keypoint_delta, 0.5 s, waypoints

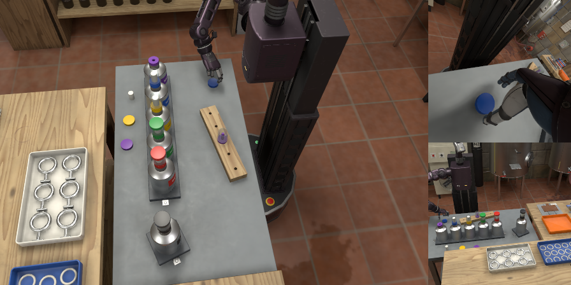R 41 1189 1092, 0 100 0, 59 0 -80, 70, tips 13 -2 105, 20 81 106, 6 81 106, -8 34 55, -18 33 50. Base. Camera 1250, 3 85 53, 100 -4 0

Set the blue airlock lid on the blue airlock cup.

R500508500496499504502499498t500499500i500500500m500500500r500500499l500500500 B500500500
